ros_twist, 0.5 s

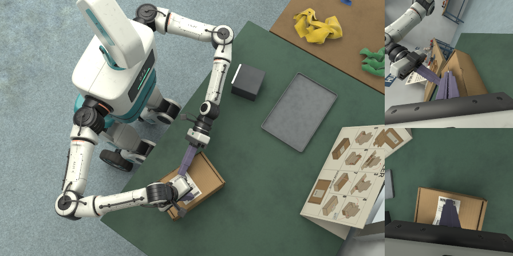R 485 -322 897, 31 26 -92, -45 -81 -38, 0. L 420 -251 906, -3 -95 -30, -48 28 -83, 1. Base. Camera 605 -524 2346, -14 30 -94, 91 41 -1

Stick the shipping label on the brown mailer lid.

right_twist: {linear: {x: 0.000, y: 0.000, z: 0.000}, angular: {x: 0.00, y: 0.00, z: 0.00}}
right_gripper: {position: 0.000}
left_twist: {linear: {x: -0.088, y: 0.023, z: 0.018}, angular: {x: 0.00, y: 0.00, z: 0.00}}
left_gripper: {position: 0.010}
cmd_vel: {linear: {x: 0.000, y: 0.000}, angular: {z: 0.000}}
